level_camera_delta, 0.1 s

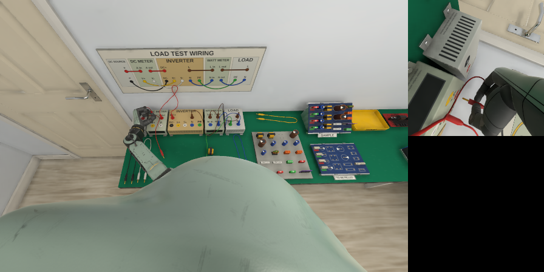R -315 795 600, 60 28 75, -77 -4 64, 0, tips 22 44 129, 24 67 131, 8 54 75, -14 52 67. Base. Head 15 61. Camera 902, 0 88 48, 100 0 0

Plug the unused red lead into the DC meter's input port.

R499498497500500500500t502510495i502489494m500500499r500500500 B500500500 E501500
